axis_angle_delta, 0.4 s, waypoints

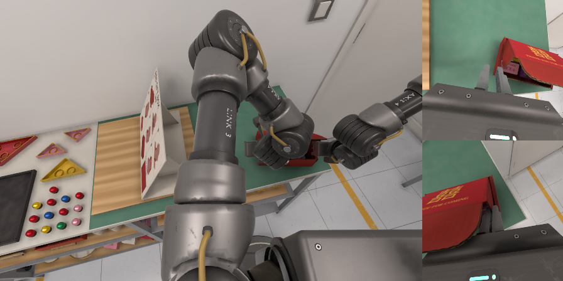R 485 -128 110, 57 -1 -82, -5 -100 -2, 2. L 468 103 149, 56 -3 -83, 0 -100 3, 16. Base. Camera 101 247 766, 54 3 -84, 0 -100 -3

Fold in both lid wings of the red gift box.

right position: 0.0 0.1 0.0; rotation: 0.32 0.92 -0.20 0.3; gripper: 0.0
left position: 3.4 0.3 5.8; rotation: -0.49 0.86 -0.17 20.0
base: 0.0 0.0 0.0
